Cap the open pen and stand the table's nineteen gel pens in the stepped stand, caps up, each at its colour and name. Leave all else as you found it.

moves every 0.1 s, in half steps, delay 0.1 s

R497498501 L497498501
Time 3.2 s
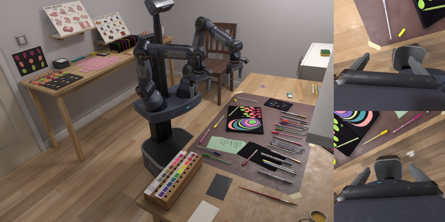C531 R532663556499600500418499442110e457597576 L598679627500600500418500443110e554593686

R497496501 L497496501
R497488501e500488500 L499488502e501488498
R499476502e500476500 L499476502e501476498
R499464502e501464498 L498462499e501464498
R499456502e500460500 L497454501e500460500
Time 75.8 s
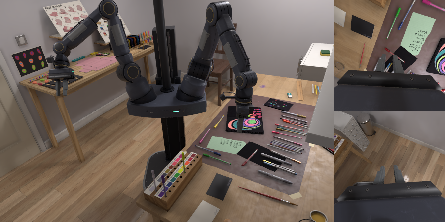C531 R358625511498580440400500505024e418543584 L568667469494599486525515596020e551551524

L585530557490514463500
L582534554490512463500
L577540551490512463500
L573544547490512463500
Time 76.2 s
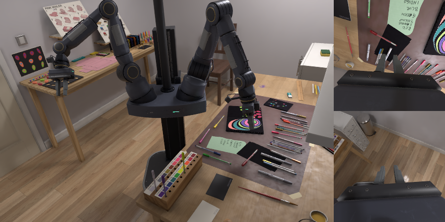C531 R358625511497580440400500505024e418543584 L585674480518596478538514591020e552550526

L570548543490514463500
L566550538490514463500
L561552534490512463500e518568413
L558554532490512463500e523588404
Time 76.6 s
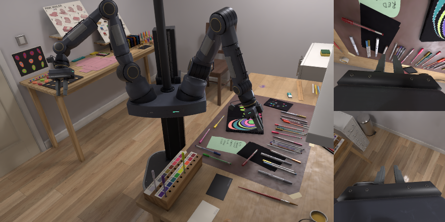C531 R358625511498580440400500505024e418543584 L599684489540586469550508586020e554557515

L552550529491512466500
L544548525491512470500
L535538520493508478500
L526530516495504488500
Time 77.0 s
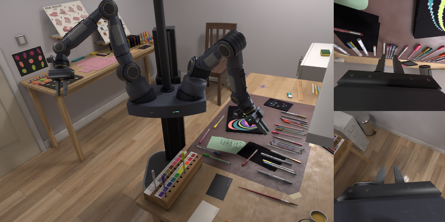C531 R358625511498580440400500505024e418543584 L610695495555573460558501581020e559577497

L515516510497502494500
hold
hold
hold
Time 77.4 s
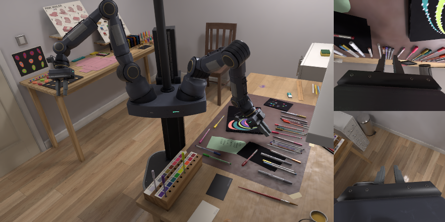C531 R358625511497580440400500505024e418543584 L612698496557570458559500580020e562586492

hold
hold
L500498500
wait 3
L504512500500500500494
L508526497
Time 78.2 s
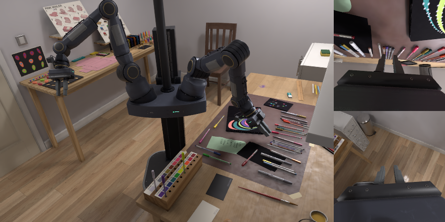C531 R358625511497580440400500505024e418543584 L612698496557570458559500581020e562586492

L510534498
L507534499
L504528502
L502518501
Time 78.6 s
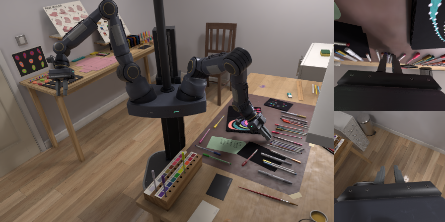C531 R358625511497580440400500505024e418543584 L614705495557570458559500580014e564593489

L506508497
L514502489
L521500486
L523498487
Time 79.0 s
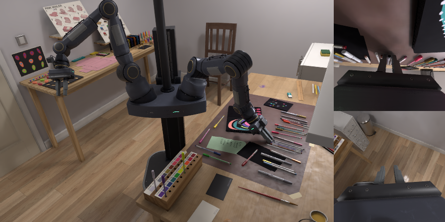C531 R358625511497580440400500505024e418543584 L616707494557570458559500580014e565596488

L520498488
L516498490e512492508
L506500497e507494504
L498500504
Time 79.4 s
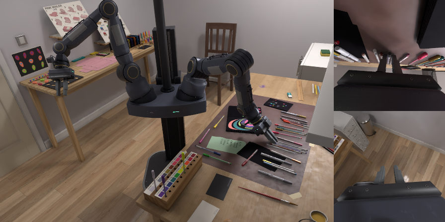C531 R358625511497580440400500505024e418543584 L619707491557570458559500580014e566595489

L495500504
hold
hold
L499500502500500500486
hold
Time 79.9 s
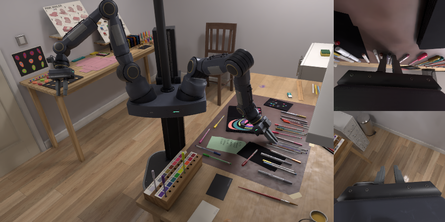C531 R358625511497580440400500505024e418543584 L619707492557570458559500581014e566595489

hold
hold
L501496503
L501488503
L499478502
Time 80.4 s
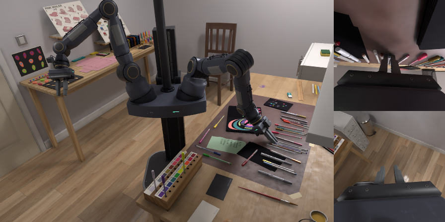C531 R358625511497580440400500505024e418543584 L619707492557571458559500580008e566595489

L499462502
L499452502
L499466502
L499486502
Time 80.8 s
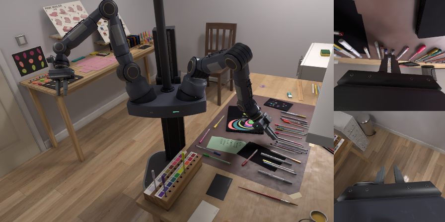C531 R358625511497580440400500505024e418543584 L619702492557571458559500581008e565588492

hold
hold
L491478495503498511500
L482454491506498523500
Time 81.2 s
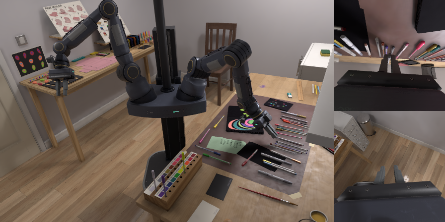C531 R358625511497580440400500505024e418543584 L619699492557571459559500581008e564586493

L472434488509496531500
L466428487508496536500
L464428486508496536500
L470432489509496534500
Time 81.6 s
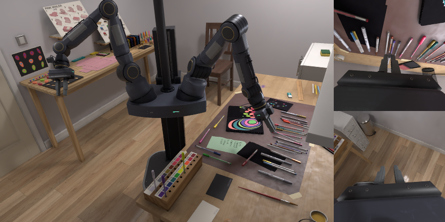C531 R358625511497580440400500505024e418543584 L613685488540584464556508582008e564565511

L472434488511496531500
L475430487509496530500e529468614
L471428487509496531500e512478585
L460426482508498536500e501484559
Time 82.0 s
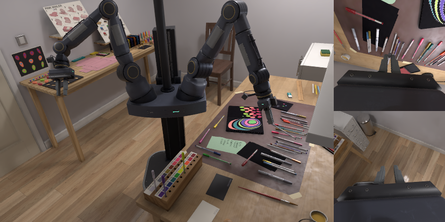C531 R358625511497580440400500505024e418543584 L607671486521593471551515585008e571553538

L456424480512498538500
L449418476513498540500
L444420473513496540500
L437426470512496538500
